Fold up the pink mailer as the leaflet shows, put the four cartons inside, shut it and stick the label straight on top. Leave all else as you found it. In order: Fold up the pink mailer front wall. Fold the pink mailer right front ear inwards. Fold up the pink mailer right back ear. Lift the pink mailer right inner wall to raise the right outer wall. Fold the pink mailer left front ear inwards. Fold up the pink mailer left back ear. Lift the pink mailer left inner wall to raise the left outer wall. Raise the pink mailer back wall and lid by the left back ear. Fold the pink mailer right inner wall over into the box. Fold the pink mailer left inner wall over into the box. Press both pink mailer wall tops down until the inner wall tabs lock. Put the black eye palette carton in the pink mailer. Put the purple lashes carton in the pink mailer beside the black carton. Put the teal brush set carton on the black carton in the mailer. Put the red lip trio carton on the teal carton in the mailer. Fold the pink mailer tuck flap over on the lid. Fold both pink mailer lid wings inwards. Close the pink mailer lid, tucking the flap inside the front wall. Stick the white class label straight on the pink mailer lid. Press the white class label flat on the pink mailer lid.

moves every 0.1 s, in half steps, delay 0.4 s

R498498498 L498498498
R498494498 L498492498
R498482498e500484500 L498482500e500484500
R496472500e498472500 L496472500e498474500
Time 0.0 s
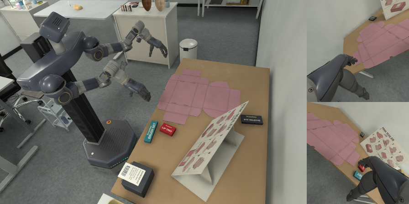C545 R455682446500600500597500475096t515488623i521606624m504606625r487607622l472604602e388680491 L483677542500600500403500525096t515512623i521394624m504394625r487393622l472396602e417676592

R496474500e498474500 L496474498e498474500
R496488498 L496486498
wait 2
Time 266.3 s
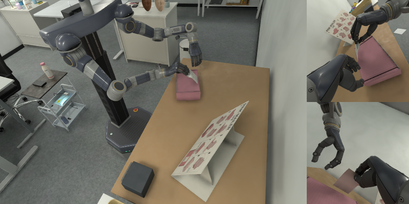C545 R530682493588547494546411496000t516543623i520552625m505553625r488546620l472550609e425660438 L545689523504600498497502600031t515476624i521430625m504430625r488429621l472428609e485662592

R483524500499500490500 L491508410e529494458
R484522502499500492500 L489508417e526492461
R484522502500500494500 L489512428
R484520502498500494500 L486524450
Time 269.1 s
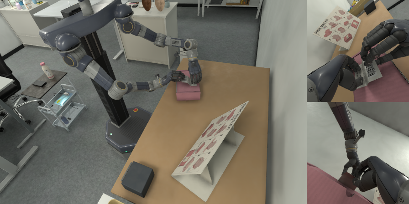C545 R523696494596527491527404500022t516528623i520565625m504565625r488562621l472565609e424668448 L540703493505600498497502600022t516470622i521435624m504432625r488429621l472428609e490666577

Rt499503501
Rt499505501 L496512501
Rt499505500
R497500499t498505500
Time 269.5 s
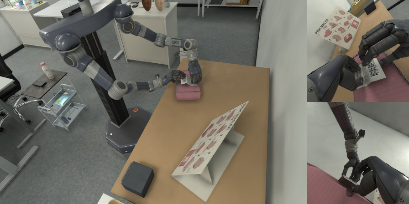C545 R523696494596527491527404500040t516515624i521570625m504570626r488570621l472572609e424668448 L540703493505600498497502600022t516470623i521434624m504432625r488429621l472428609e490666577

R489500500t498504500
R481498500t498503500
R477498502t498502500
R477500500
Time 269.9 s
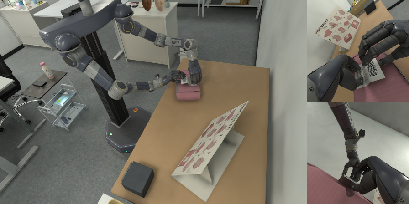C545 R523696494596527491527404500036t516519625i521570625m504570626r488570621l472572609e424668448 L540703493505600498497502600023t515470623i521433625m504432625r488429621l472428609e490666577

R477500502t500501500
R478498497t501500500
R477498483e487498477
R476498462e483494464
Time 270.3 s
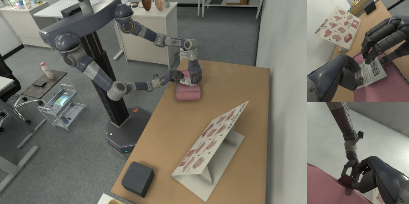C545 R520695494596527490527404500032t514523625i521570625m504570626r488570621l472572609e422668446 L540703493505600498497502600023t515470623i521432625m504432625r488429621l472428609e490666577

R477494440e474492450
R474494427e466488440
R474494420e465484438
R475494420e465480443
